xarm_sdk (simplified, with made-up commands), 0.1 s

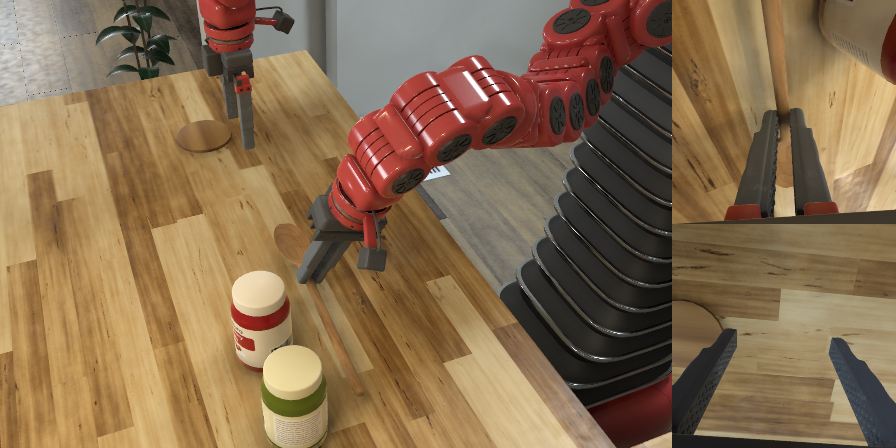R 713 -44 86, 0 0 -100, 0 100 0, 80. L 709 264 45, 29 -30 -91, 95 -1 31, 10. Camera 927 918 703, -28 -72 -64, -93 36 -1
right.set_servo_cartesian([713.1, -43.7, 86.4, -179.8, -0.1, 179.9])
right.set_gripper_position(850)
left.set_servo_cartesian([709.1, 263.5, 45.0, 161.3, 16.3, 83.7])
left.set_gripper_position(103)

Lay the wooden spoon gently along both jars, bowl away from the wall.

right.set_servo_cartesian([712.9, -44.1, 86.3, -179.8, -0.2, 179.9])
left.set_servo_cartesian([731.4, 289.0, 38.6, 162.3, 15.3, 85.2])
left.set_gripper_position(64)
